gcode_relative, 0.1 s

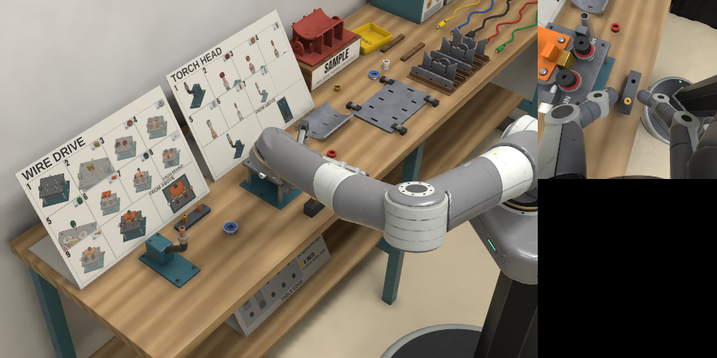R 414 -302 979, -47 -46 -76, -75 65 7, 27, tips 0 -26 176, 30 124 157, 0 24 179, -30 124 157. Base. Camera 879 988 2221, -20 -71 -68, -96 26 0

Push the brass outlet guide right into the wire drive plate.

G91 G1 X-1.9 Y0.8 Z-8.8 A0.0 B0.0 C0.0 S26.8
